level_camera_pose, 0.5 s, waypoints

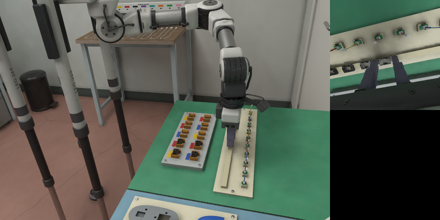R 158 516 695, 0 100 0, -29 0 -96, 29. Base. Camera 1346, -4 50 87, 100 8 0
R539629424500600500471500404029 B500500500

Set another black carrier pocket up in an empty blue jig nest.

R539630424500600500471500404019
